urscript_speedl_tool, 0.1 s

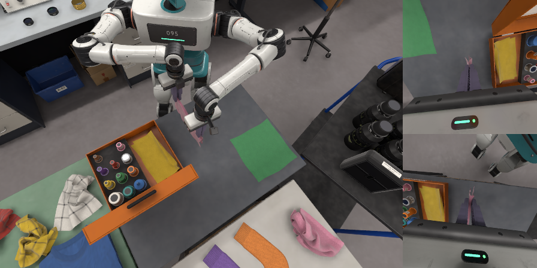R -73 807 513, -3 100 -2, 86 4 50, 10. L 30 807 340, -4 100 -3, -86 -5 -51, 2. Base. Camera 1849, 4 92 39, 100 -5 0

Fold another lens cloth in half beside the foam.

speedl(in_tool([0.000, 0.000, 0.000, 0.00, 0.00, 0.00]), a=5) # right
rq_move(244) # right
speedl(in_tool([0.000, 0.000, 0.000, 0.00, 0.00, 0.00]), a=5) # left
rq_move(251) # left
set_base([0.000, 0.000, 0.00])
